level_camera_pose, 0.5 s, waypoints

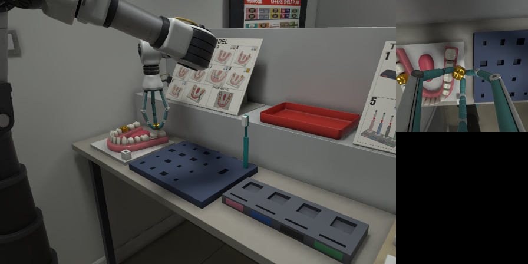R -177 378 1083, 0 100 0, 23 0 -97, 25, tips 0 -29 200, 11 9 202, -11 9 202. Base. Camera 466, -1 36 93, 100 3 0
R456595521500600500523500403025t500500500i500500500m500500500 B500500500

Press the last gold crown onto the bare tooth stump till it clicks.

R451602527501600500556500417010t500511497i493493497m507493497
